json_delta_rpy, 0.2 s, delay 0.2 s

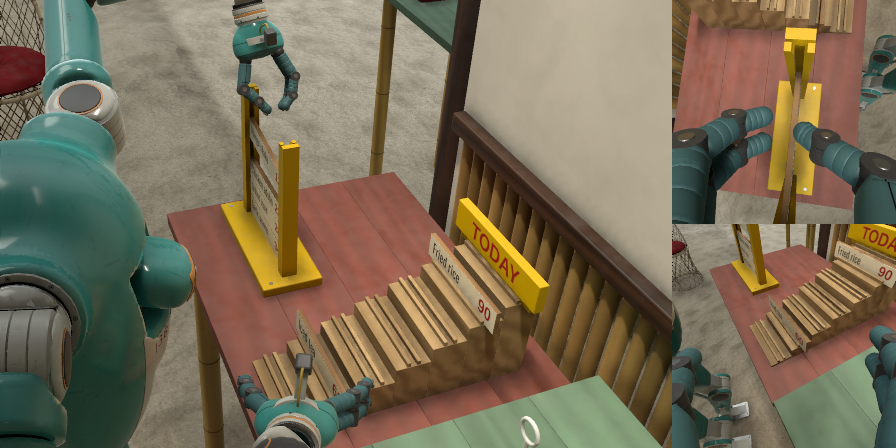R 333 -212 278, 18 87 -46, 98 -21 0, 126, tips 0 -75 146, 12 74 147, -12 74 147. L 338 410 336, 24 -40 -89, -94 -31 -11, 15, tips 0 16 143, 12 -17 145, -12 -17 145. Base. Camera 250 -885 1022, 13 80 -59, 99 -13 5

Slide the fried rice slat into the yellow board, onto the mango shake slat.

{"left": {"position": {"x": 29.9, "y": -37.9, "z": 0.9}, "rotation": {"roll": -1.2, "pitch": -0.1, "yaw": 0.0}, "grip": 0.18, "thumb": {"thumb_x": 0.0, "thumb_y": 0.9, "thumb_z": 0.6}}}
